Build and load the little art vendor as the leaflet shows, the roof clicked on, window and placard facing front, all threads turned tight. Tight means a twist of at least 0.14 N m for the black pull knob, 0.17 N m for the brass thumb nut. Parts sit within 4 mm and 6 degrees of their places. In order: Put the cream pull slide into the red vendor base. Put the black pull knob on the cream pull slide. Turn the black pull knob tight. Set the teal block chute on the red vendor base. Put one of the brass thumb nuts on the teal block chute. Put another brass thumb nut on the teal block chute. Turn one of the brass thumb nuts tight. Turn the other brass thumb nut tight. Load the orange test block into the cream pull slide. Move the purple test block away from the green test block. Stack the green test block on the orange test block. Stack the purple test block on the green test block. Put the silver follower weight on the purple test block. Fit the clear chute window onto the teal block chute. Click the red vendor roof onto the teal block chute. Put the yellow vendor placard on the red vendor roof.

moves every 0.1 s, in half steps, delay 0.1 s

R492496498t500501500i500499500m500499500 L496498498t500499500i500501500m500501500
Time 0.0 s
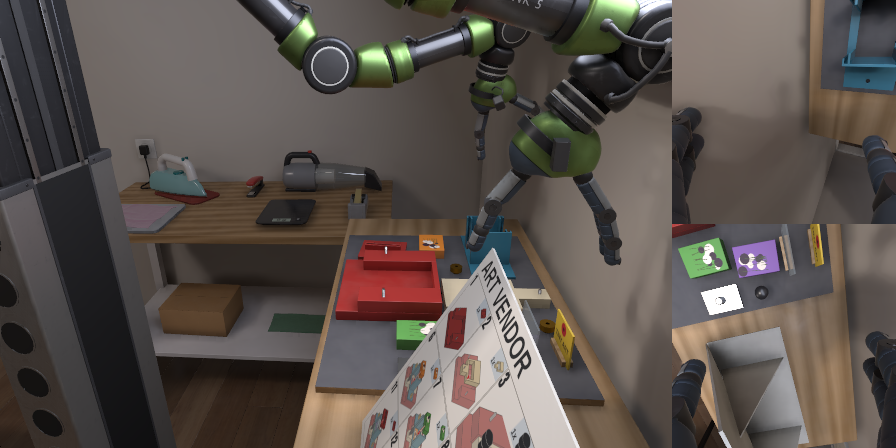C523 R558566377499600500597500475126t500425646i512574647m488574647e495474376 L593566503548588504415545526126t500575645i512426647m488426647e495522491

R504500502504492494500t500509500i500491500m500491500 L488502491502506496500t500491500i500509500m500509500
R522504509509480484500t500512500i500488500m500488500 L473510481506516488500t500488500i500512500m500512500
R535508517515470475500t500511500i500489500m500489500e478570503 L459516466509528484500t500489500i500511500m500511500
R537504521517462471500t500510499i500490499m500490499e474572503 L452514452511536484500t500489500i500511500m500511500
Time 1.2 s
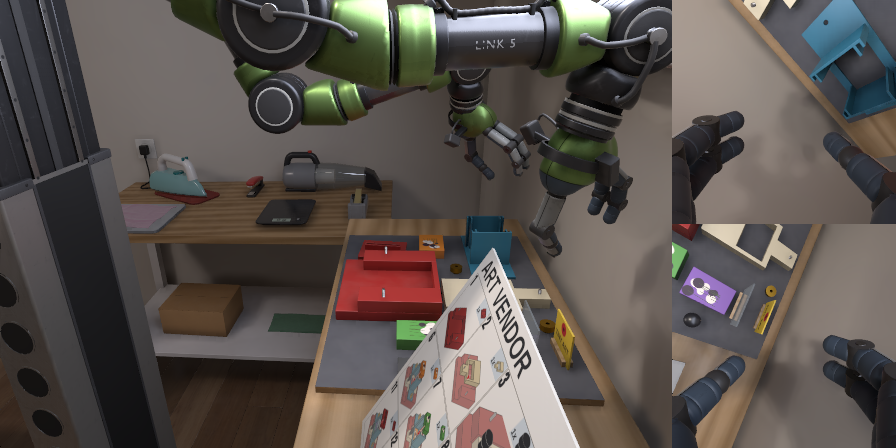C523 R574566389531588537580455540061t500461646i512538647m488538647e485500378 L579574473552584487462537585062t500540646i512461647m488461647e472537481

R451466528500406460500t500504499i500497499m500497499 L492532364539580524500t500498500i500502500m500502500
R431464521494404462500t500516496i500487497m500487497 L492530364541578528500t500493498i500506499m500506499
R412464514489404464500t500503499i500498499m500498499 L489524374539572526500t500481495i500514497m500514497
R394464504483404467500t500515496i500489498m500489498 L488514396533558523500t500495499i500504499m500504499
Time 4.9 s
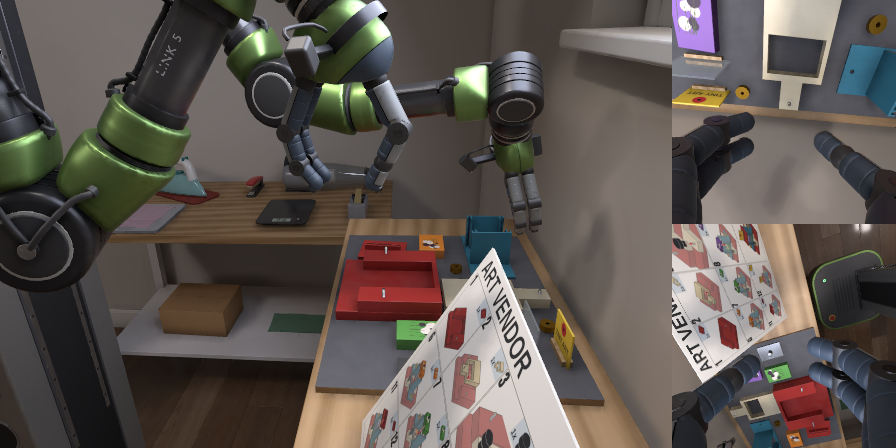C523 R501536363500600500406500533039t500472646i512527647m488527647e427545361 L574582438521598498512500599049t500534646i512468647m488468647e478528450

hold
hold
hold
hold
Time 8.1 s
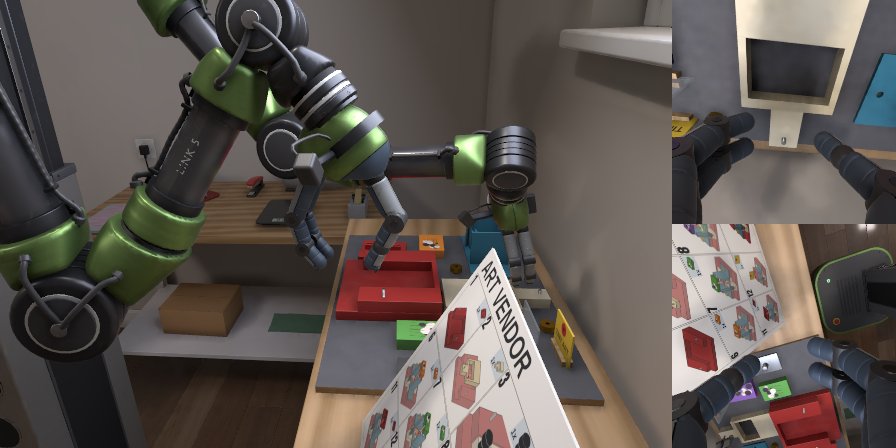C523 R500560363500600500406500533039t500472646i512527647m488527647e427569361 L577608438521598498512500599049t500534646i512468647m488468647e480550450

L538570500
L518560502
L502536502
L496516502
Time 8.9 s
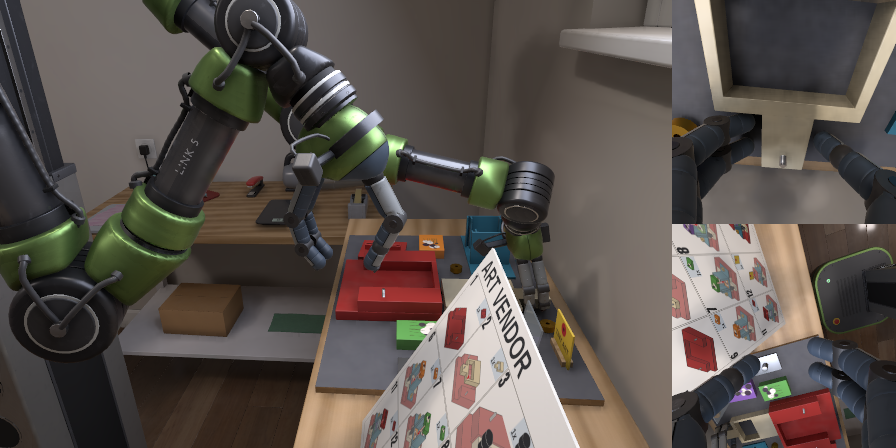C523 R500560363500600500406500533039t500472646i512527647m488527647e427569361 L583621438521598497513500599046t500532646i512468647m488469647e491539447

L498500502500500500500t500478492i500519495m500517495
Lt500469485i500528490m500524490
Lt500468483i500527490m500528488
Lt500473488i500523493m500525491
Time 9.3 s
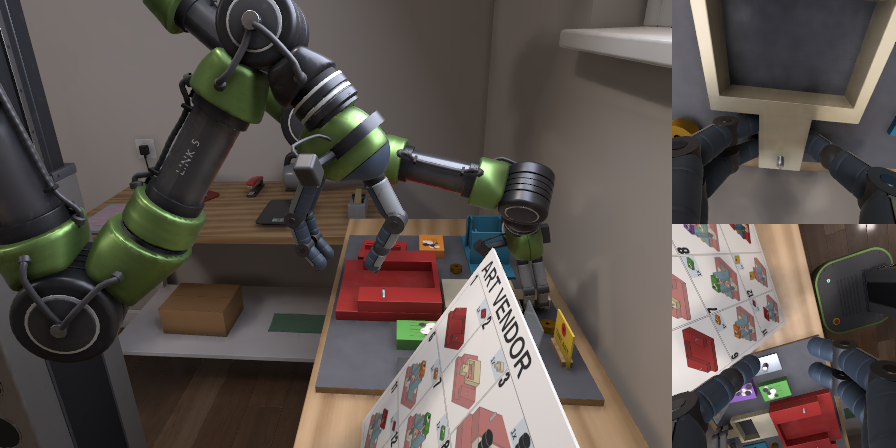C523 R500560363500600500406500533039t500472646i512527647m488527647e427569361 L583621438520598497513500599030t500522643i512476645m488476646e491539447

L496498502t500479492i500518495m500521493
hold
hold
L496486502t500475489i500521493m500524491
L498470502t500478491i500518494m500521493
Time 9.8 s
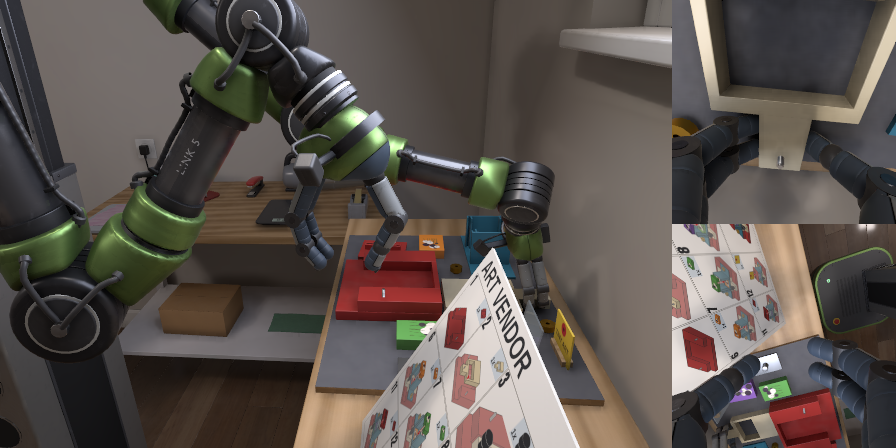C523 R500560363500600500406500533039t500472646i512527647m488527647e427569361 L583621438520598497513500599030t500523644i512476646m488476646e491540447

L498440500
L498414500
L498394500i500519494
L496388500
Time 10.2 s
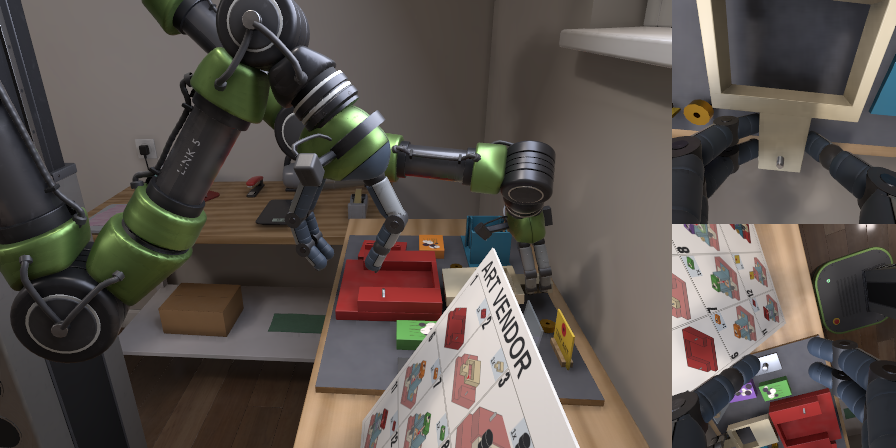C523 R500560363500600500406500533039t500472646i512527647m488527647e427569361 L583609438521598497513500599030t500523643i512476646m488476646e487544448

L498388500t500475490i500522493m500524492
L496396500t500472487i500524491m500527490
L498414500t500469484i500527489m500529488
L498438498498498500500
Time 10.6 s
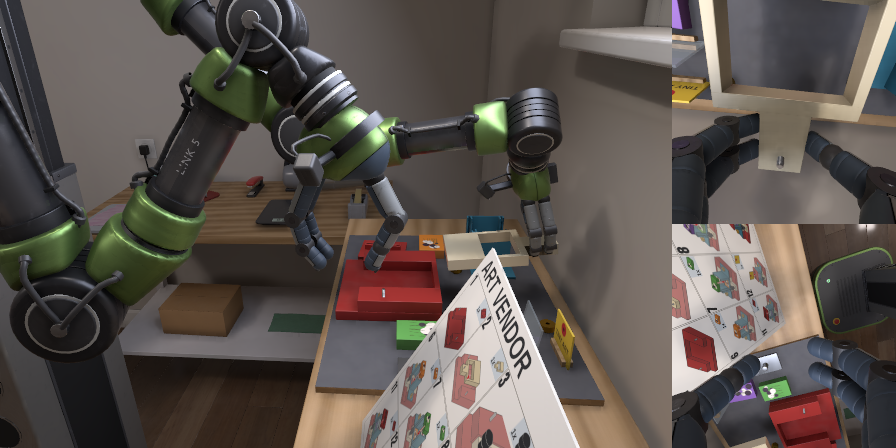C523 R500560363500600500406500533039t500472646i512527647m488527647e427569361 L583591438521598497513500599030t500522643i512476646m488476646e487544448

L501468486491490493500
L503490470479478484500t500469485
L505500450464460473500
L506502438451446465500
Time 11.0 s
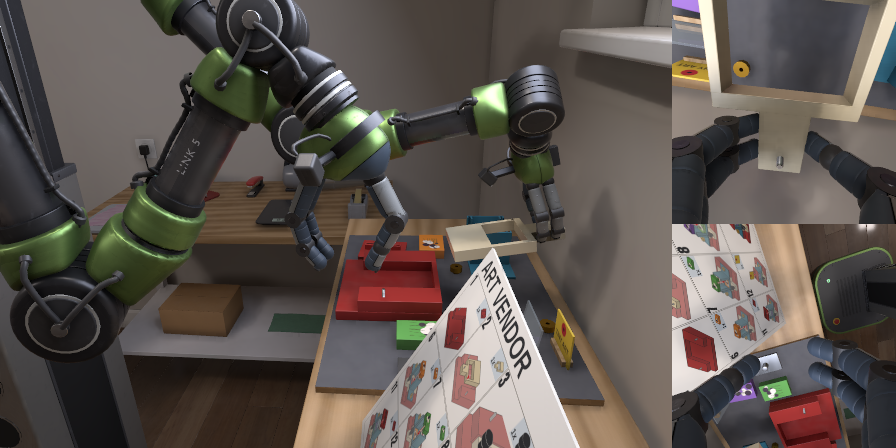C523 R500560363500600500406500533039t500472646i512527647m488527647e427569361 L584588433530595490502510599029t500522643i512476646m488476646e486545448

L504496434443436463500
L500494438441430466500
L493490445440426470500
L486488455442424477500
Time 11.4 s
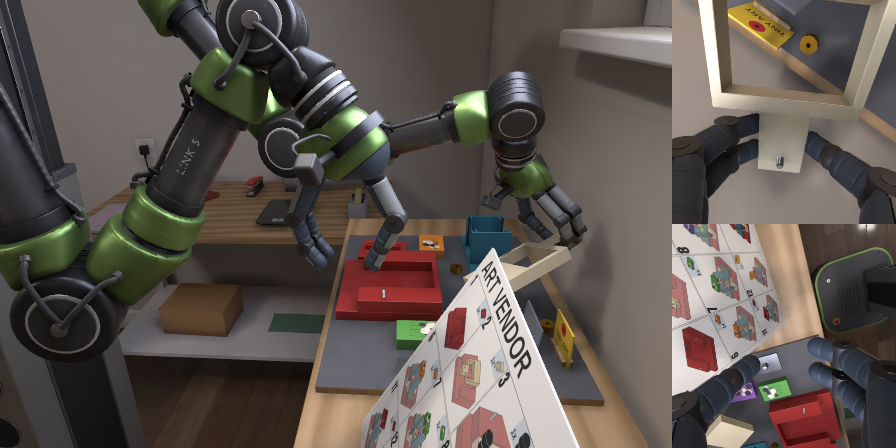C523 R500560363500600500406500533039t500472646i512527647m488527647e427569361 L586587423553582478474541588029t500522643i512476646m488476646e481549449

L479488466441424482500
L472488473443422487500
L464492481444422493500
L453496486446420499500
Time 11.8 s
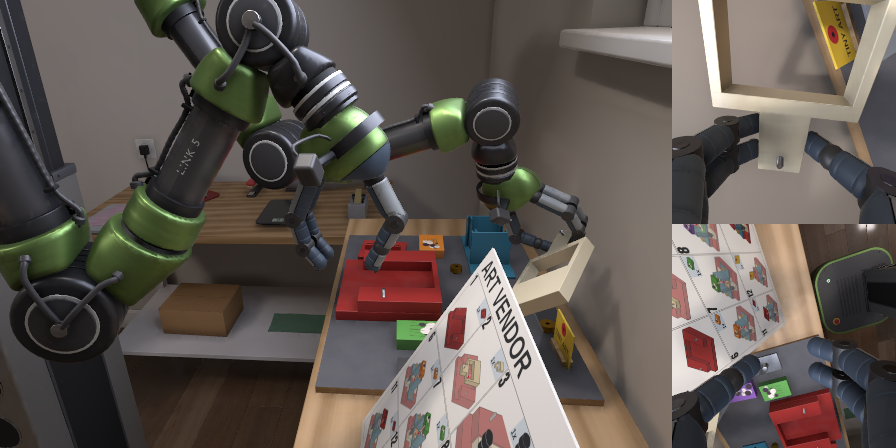C523 R500560363500600500406500533039t500472646i512527647m488527647e427569361 L583585417571568481447569549029t500522643i512476646m488476646e474554449

L445500491447420505500
L434506492447420511500
L424510493450422515500
L416514494452422522500
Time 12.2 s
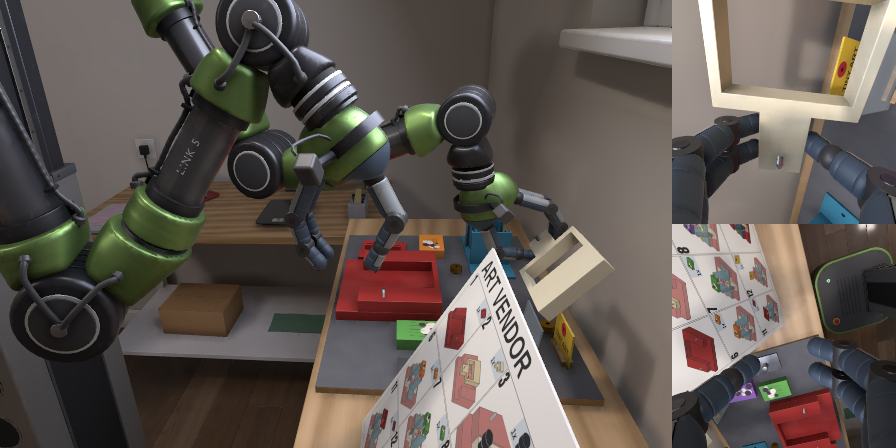C523 R500560363500600500406500533039t500472646i512527647m488527647e427569361 L573585415575566496434575497029t500522643i512476646m488476646e467558450

L406516493455424528500
L396516492457424532500
L386516489460426536500
L379514487464428541500
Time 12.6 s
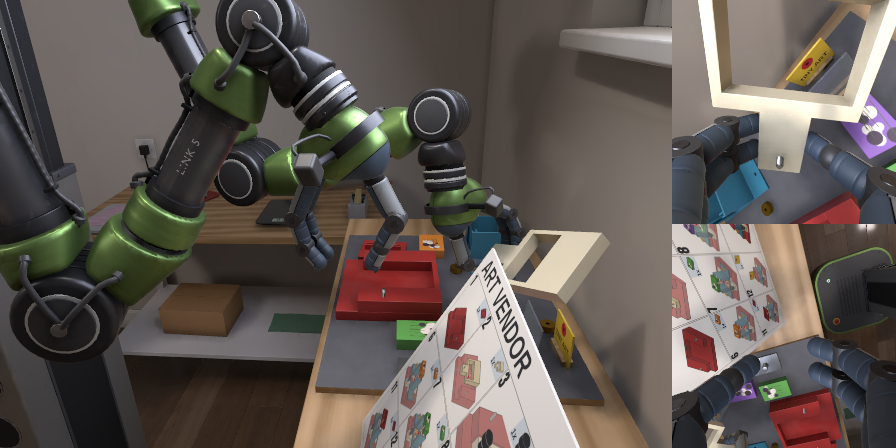C523 R500560363500600500406500533039t500472646i512527647m488527647e427569361 L557589414562578509436557448029t500522643i512476646m488476646e460562452

L369512484467432547500t500470486i500527489
L361508483469434551500
L355500481473436556500
L351494478477438558500
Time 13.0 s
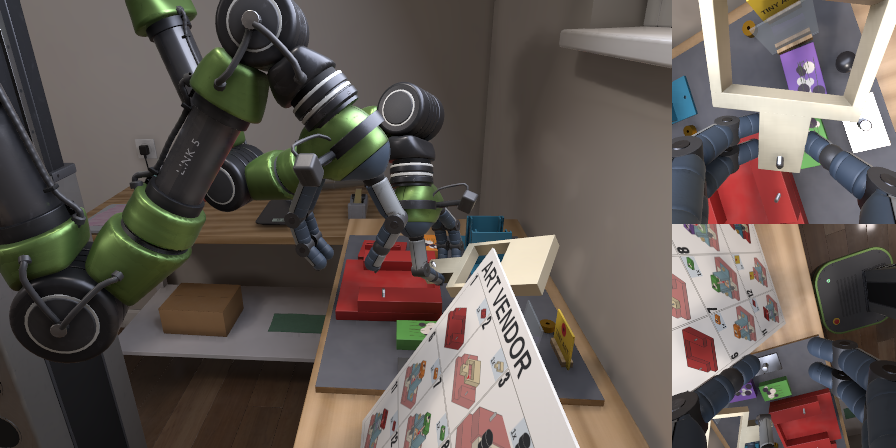C523 R500560363500600500406500533039t500472646i512527647m488527647e427569361 L530591410528595512456524414029t500522643i512476646m488476646e451566456

L347486478482444561500
L351480478486450561500
L373476482489460553500
L403480487494470542500
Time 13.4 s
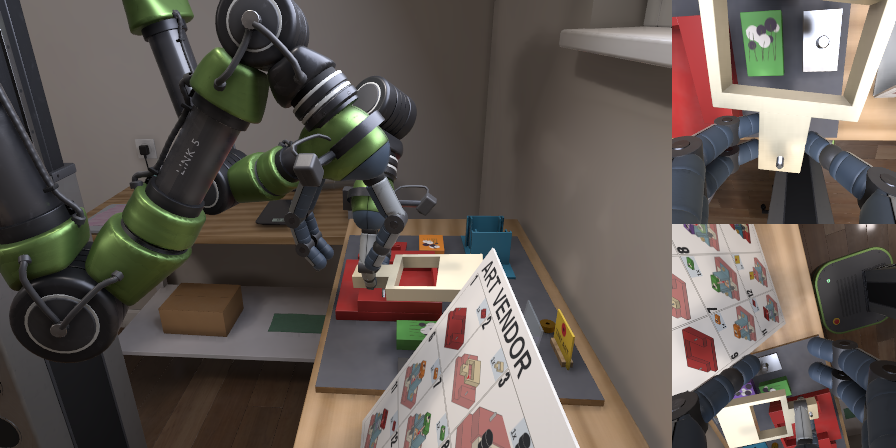C523 R500560363500600500406500533039t500472646i512527647m488527647e427569361 L507589407494600507477505403029t500522643i512476646m488476646e445567458

L442496495496482526500
L474516500
L492544501
L498562502
